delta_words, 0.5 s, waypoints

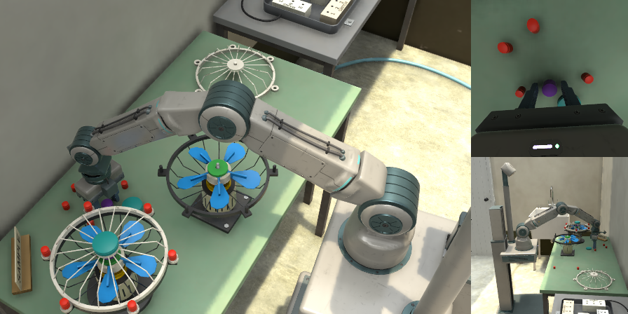R -326 1183 822, 0 100 0, 63 0 77, 47. Base. Camera 1199, 0 77 64, 100 0 0

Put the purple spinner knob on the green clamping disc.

R up 4 cw 1 close 28 B500500500
